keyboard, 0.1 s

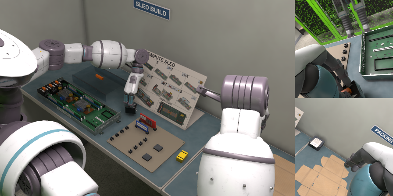R 266 601 614, 0 100 0, 67 0 75, 119, tips 21 -14 152, 30 130 154, 6 130 155. L -62 1056 1344, 1 100 3, 20 -3 98, 9, tips 21 -43 153, 34 -77 155, 9 -69 154. Base. Camera 1133, 1 60 80, 100 -2 0

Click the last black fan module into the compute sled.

L> r2 x9
